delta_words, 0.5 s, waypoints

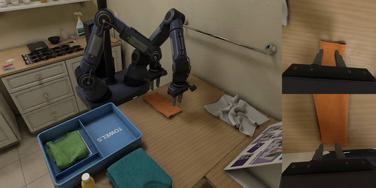R 85 651 927, 3 100 2, -80 3 -60, 35. L 198 652 776, 3 100 2, -80 3 -59, 35. Base. Camera 733, 0 61 79, 100 0 0

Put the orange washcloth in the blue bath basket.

R left 17 down 48 near 7 tipnear 1 tipleft 1 open 11 L left 13 down 48 near 9 tipnear 1 tipleft 1 open 9 B500500500
